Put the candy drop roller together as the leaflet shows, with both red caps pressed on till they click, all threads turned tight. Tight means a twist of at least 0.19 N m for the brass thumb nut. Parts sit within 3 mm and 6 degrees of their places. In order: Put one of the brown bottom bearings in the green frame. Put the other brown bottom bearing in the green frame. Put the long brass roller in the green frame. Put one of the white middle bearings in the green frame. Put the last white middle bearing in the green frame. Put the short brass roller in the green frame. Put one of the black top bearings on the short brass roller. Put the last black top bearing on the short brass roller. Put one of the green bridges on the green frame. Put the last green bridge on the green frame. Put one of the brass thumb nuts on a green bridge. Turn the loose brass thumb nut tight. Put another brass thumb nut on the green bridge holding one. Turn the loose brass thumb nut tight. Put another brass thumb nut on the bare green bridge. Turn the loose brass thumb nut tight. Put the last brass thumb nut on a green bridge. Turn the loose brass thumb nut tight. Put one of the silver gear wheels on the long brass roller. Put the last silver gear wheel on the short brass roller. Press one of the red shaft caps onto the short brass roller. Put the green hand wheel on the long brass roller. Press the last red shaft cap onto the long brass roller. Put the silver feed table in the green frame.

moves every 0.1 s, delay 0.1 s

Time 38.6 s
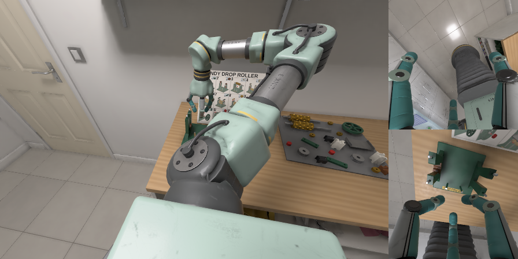C542 R507595385501600500589500454039t500473647i524513647m477514647e567525346 L394538245501600500518500598142t500582647i571459647m429459647e417497180 E420542

L505497497 B470502500
B465502499
B459502499
B453503499
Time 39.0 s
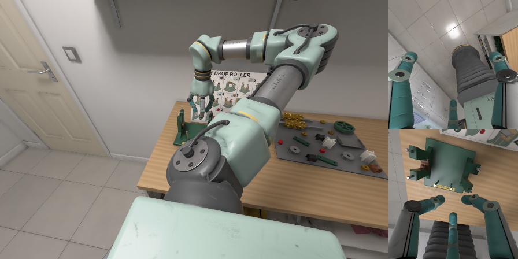C542 R507595385500600500589500454039t500473647i524513647m477514647e566525346 L394537245500600500518500598142t500582647i571459647m429459647e415497180 E420542

B448503500
B444503500
B440504500
B435504499
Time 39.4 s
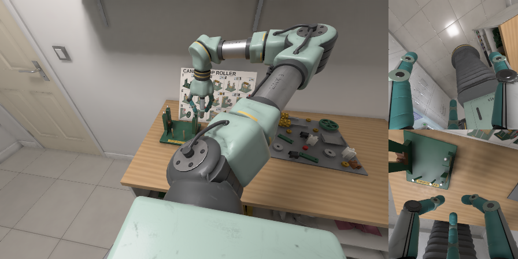C542 R507595385500600500589500454039t500473647i524513647m477514647e566525346 L394537245501600500518500598142t500582647i571459647m429459647e415497180 E420542

B431504499
B428504499
B426505500
B423505499
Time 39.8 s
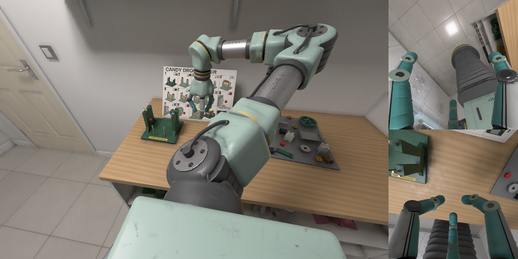C542 R506595385500600500589500454039t500473647i524513647m477514647e565525346 L394537245500600500518500598142t500582647i571459647m429459647e415497180 E420542

B421505499
B420505499
B420505500
B419505499
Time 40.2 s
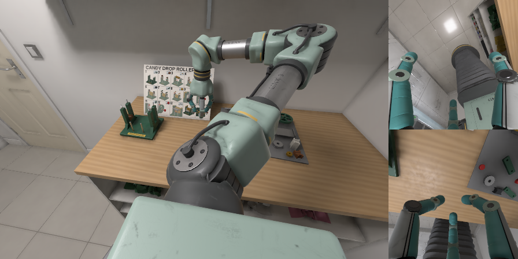C542 R506595385500600500589500454039t500473647i524513647m477514647e565525346 L393537245500600500518500598142t500582647i571459647m429459647e414497180 E420542

B419505499
B419505499
B420505500
B422505499
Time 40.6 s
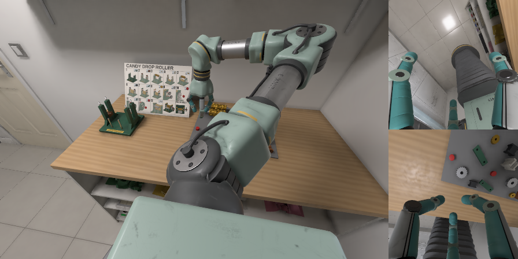C542 R506595385500600500589500454039t500473647i524513647m477514647e564525347 L393537245500600500518500598142t500582647i571459647m429459647e414497180 E420542

B424504499
B427504499
B429504500
B433504500
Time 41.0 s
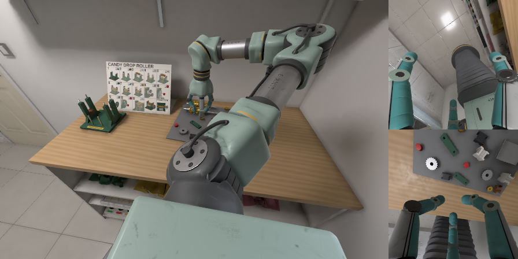C542 R506595385500600500589500454039t500473647i524513647m477514647e564525347 L393537245500600500517500598142t500582647i571459647m429459647e414497181 E420542

B437504499
B441504499
B445504499
B450503500
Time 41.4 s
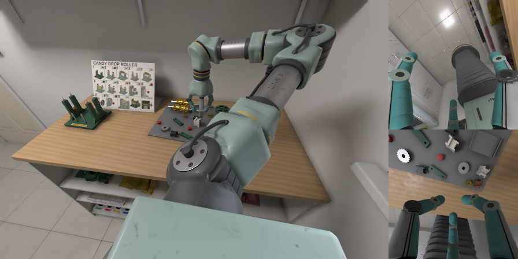C542 R505595385500600500589500454039t500473647i524513647m477514647e564525347 L393537245500600500518500598142t500582647i571459647m429459647e414497181 E420542

B456503500
B461502500
B466502500
B472501500
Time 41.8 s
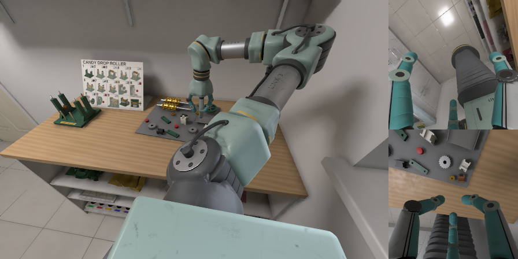C542 R505595385500600500589500454039t500473647i524513647m477514647e563525347 L393537245500600500518500598142t500582647i571459647m429459647e413498181 E420542

B479501500
B485501499
B491501500
hold
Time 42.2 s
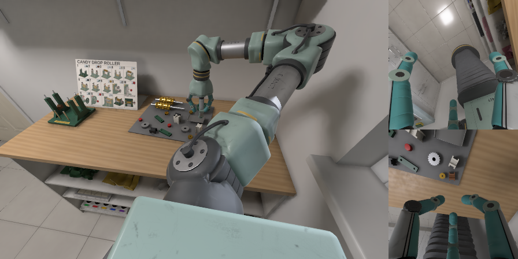C542 R505595385500600500589500454039t500473647i524513647m477514647e563525347 L393537245500600500518500598142t500582647i571459647m429459647e413498181 E420542

hold
hold
hold
hold
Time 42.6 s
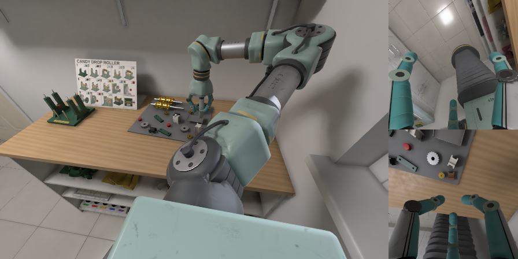C542 R506595385500600500589500454039t500473647i524513647m477514647e564525347 L393538245501600500518500598142t500582647i571459647m429459647e414497181 E420542

hold
hold
hold
hold
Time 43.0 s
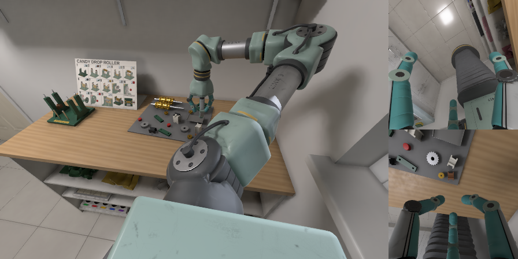C542 R506595385500600500589500454039t500473647i524513647m477514647e564525347 L393537245500600500518500598142t500582647i571459647m429459647e414497180 E420542

hold
hold
hold
R501508499
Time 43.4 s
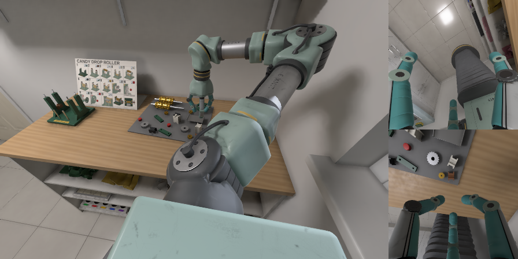C542 R506595385500600500589500454039t500473647i524513647m477514647e565525347 L393537245500600500518500598142t500582647i571459647m429459647e414497180 E420542

R500520501
R498537503
R497550504500499500500
R497557505e492528517
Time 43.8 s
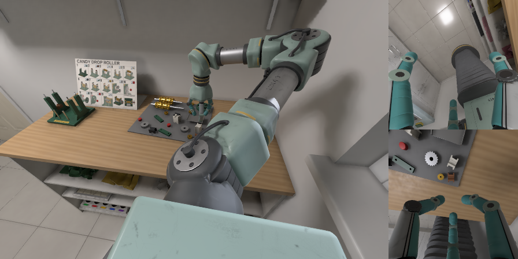C542 R505604386500600500589500454039t500473647i524513647m477514647e563529349 L393537245500600500518500598142t500582647i571459647m429459647e414497181 E420542

R498558505e493531516
R498549504e492525514
R499538502e493519511
R500522500
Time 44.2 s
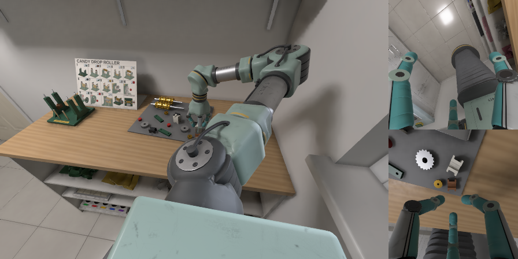C542 R504620388500600500589500454039t500473647i524513647m477514647e562536353 L393537245500600500518500598142t500582647i571459647m429459647e414497180 E420542

hold
hold
R500499499
hold
hold
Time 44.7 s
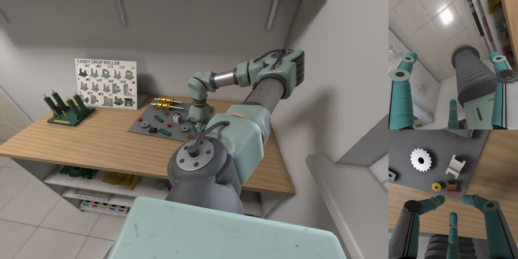C542 R504625388500600500589500454039t500473647i524513647m476514647e561539354 L393538245500600500518500598142t500582647i571459647m429459647e414497180 E420542

hold
R500509495
R500519492
R500527490500501501500
R500528492
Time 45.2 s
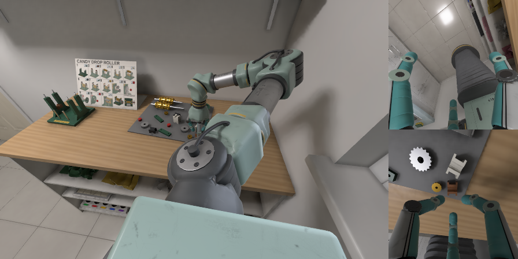C542 R504627387500600500589500454039t500473647i524513647m476514647e560540355 L393538245500600500518500598142t500582647i571459647m429459647e414497180 E420542

R501527495
R501524497
R501516498
Re497507503
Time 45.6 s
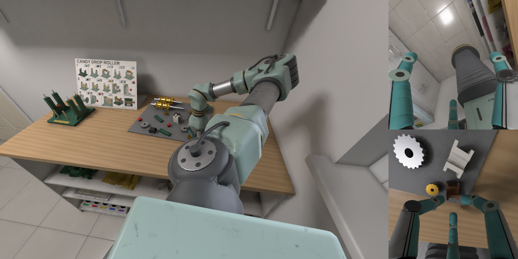C542 R504637385500600500589500453039t500473647i524513647m477514647e559543356 L393538245500600500518500598142t500582647i571459647m429459647e414497180 E420542

hold
Rt500504500i496498500m505497500
Rt500505500i495497500
Rt500505500i495497500m505497500
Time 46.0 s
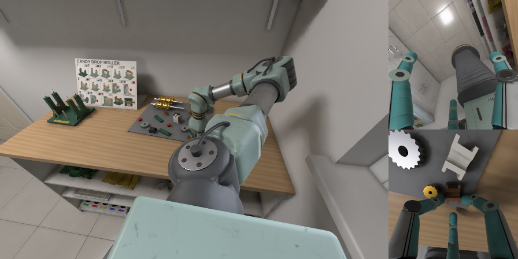C542 R504639385499600500589501453037t500473647i523513647m477513647e559545357 L393537245500600500518500598142t500582647i571459647m429459647e414497180 E420542

Rt500505500i495497500m504498500
Rt500503499i496498498m504498498
Rt500503498i495497497m505497497
Rt500505498i493495497m506496497
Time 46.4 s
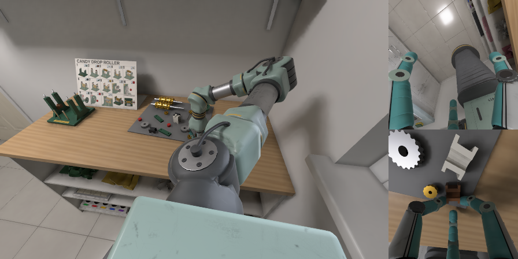C542 R504639385499600500589501454026t500478647i518511647m484510646e559545357 L393537245500600500518500598142t500582647i571459647m429459647e414497180 E420542

Ri495495498
hold
Rm501500500
hold
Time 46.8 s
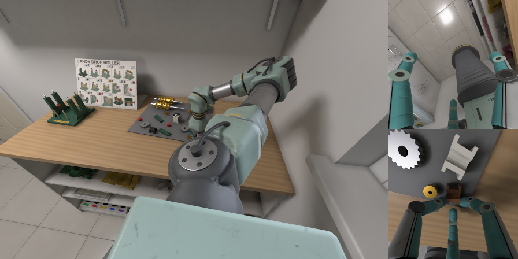C542 R504639385499600500589501454021t500479646i517512647m488507644e559545357 L393537245500600500518500598142t500582647i571459647m429459647e414497180 E420542

hold
R501495499
R501490499i497494498
R501484499
R501478499
